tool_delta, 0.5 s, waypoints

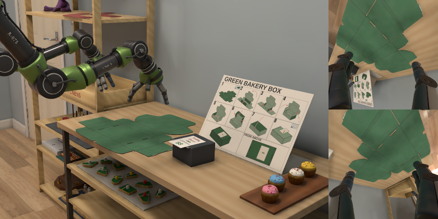R -58 428 1604, -11 90 42, -99 -12 -1, 126, tips 0 -75 146, 12 74 147, -12 74 147. L -249 429 1830, 40 90 -18, 17 12 98, 126, tips 0 75 145, 12 -74 147, -12 -74 147. Base. Camera 614, 0 28 96, 100 -1 0

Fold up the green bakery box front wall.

R544487595500500500500t500500500m500500500 L544513594500500500500 B500500500
